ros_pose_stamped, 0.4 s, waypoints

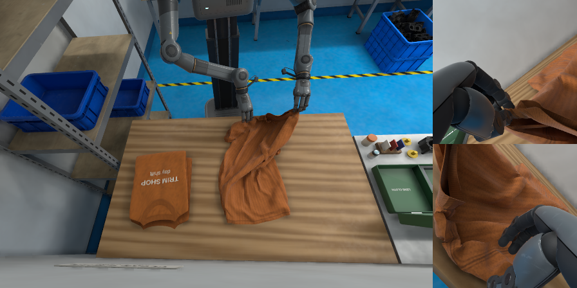R 462 81 64, 3 0 -100, 99 13 3, 42, tips 17 17 123, 26 76 124, 6 76 124, -15 76 121. L 529 305 167, 49 -12 -86, -85 16 -51, 0, tips 17 -48 120, 25 -60 125, 6 -59 125, -13 -52 121. Base. Camera 1117 -70 957, -48 -3 -87, 8 99 -8
right_pose: {position: {x: 0.4624, y: 0.0809, z: 0.0644}, orientation: {x: 0.661, y: 0.750, z: 0.010, w: 0.011}}
right_gripper: {position: 0.0424}
right_thumb: {thumb_x: 0.0168, thumb_y: 0.0173, thumb_z: 0.1235}
right_index: {index_x: 0.0262, index_y: 0.0762, index_z: 0.1243}
right_middle: {middle_x: 0.0056, middle_y: 0.0761, middle_z: 0.1245}
right_ring: {ring_x: -0.0152, ring_y: 0.0765, ring_z: 0.1214}
left_pose: {position: {x: 0.5288, y: 0.3053, z: 0.1674}, orientation: {x: -0.612, y: 0.746, z: -0.208, w: 0.158}}
left_gripper: {position: 0.0000}
left_thumb: {thumb_x: 0.0169, thumb_y: -0.0478, thumb_z: 0.1198}
left_index: {index_x: 0.0246, index_y: -0.0598, index_z: 0.1250}
left_middle: {middle_x: 0.0056, middle_y: -0.0589, middle_z: 0.1250}
left_ring: {ring_x: -0.0130, ring_y: -0.0518, ring_z: 0.1213}
base: {forward: 0.0000, left: 0.0000, turn_left: 0.000}

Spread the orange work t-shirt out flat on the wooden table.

right_pose: {position: {x: 0.4680, y: 0.0816, z: 0.0395}, orientation: {x: 0.637, y: 0.771, z: 0.002, w: -0.001}}
right_gripper: {position: 0.0386}
right_thumb: {thumb_x: 0.0169, thumb_y: 0.0183, thumb_z: 0.1235}
right_index: {index_x: 0.0261, index_y: 0.0750, index_z: 0.1253}
right_middle: {middle_x: 0.0056, middle_y: 0.0748, middle_z: 0.1245}
right_ring: {ring_x: -0.0153, ring_y: 0.0761, ring_z: 0.1214}
left_pose: {position: {x: 0.5284, y: 0.3053, z: 0.1678}, orientation: {x: -0.612, y: 0.746, z: -0.208, w: 0.159}}
left_thumb: {thumb_x: 0.0223, thumb_y: -0.0755, thumb_z: 0.1030}
left_index: {index_x: 0.0227, index_y: -0.0347, index_z: 0.1130}
left_middle: {middle_x: 0.0056, middle_y: -0.0451, middle_z: 0.1187}
left_ring: {ring_x: -0.0131, ring_y: -0.0517, ring_z: 0.1214}
